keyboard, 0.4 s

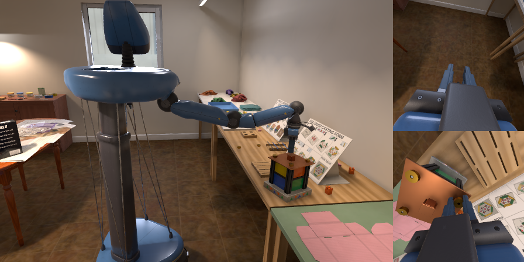R 507 518 1265, 0 100 -1, 36 1 93, 22. L -548 467 2028, -2 65 76, 100 0 3, 26. Base. Camera 1523, 0 31 95, 100 -1 0

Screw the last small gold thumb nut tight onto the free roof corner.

R> f5 x10
